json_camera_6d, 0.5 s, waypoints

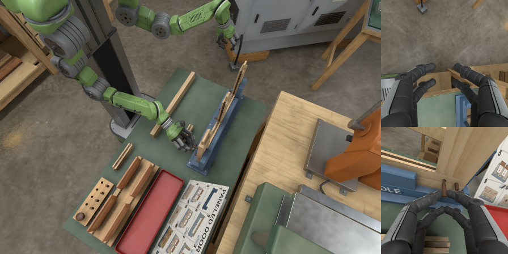R 4 97 954, 69 69 21, -42 62 -67, 4, tips 18 -10 146, 18 11 147, -18 5 145, -18 -6 145. L 216 -460 1104, 33 31 89, 83 36 -43, 34, tips 19 25 146, 18 -25 146, -18 -26 147, -18 25 147. Base. Camera 972, 1 -42 -91
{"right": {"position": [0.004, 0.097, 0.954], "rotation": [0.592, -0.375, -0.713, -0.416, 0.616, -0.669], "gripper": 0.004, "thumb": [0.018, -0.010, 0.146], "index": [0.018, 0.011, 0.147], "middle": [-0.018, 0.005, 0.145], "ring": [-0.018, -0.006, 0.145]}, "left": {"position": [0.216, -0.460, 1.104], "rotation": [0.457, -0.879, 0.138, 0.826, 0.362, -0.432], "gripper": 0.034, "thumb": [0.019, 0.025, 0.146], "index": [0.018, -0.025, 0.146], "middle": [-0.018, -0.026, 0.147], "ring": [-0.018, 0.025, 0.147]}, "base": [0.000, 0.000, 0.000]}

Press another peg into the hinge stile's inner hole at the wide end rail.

{"right": {"position": [0.009, 0.099, 0.955], "rotation": [0.582, -0.361, -0.728, -0.462, 0.590, -0.662], "gripper": 0.000, "thumb": [0.018, 0.001, 0.141], "index": [0.018, -0.006, 0.139], "middle": [-0.018, -0.007, 0.139], "ring": [-0.018, 0.007, 0.139]}, "left": {"position": [0.216, -0.460, 1.104], "rotation": [0.457, -0.879, 0.137, 0.826, 0.362, -0.432], "gripper": 0.034, "thumb": [0.019, 0.025, 0.146], "index": [0.018, -0.025, 0.146], "middle": [-0.018, -0.025, 0.146], "ring": [-0.018, 0.025, 0.147]}, "base": [0.000, 0.000, 0.000]}
